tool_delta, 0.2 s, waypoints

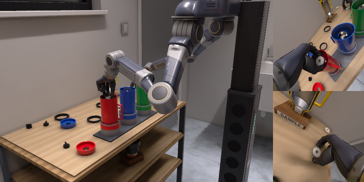R -11 591 1742, 0 100 0, -73 0 68, 46, tips 15 15 125, 24 77 125, 6 77 125, -10 40 66, -21 39 60. L -140 402 1143, 0 100 1, 54 1 -84, 33, tips 15 -21 125, 23 -69 125, 7 -69 125, -10 -43 56, -22 -42 51. Base. Camera 615, 0 31 95, 100 1 0

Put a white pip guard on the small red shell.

R500500500500500500492t500504500i500495500m500495500r499500500l500500500 L500500502500500500505t500503500i499496500m500496500r500500500l500500500 B500500500
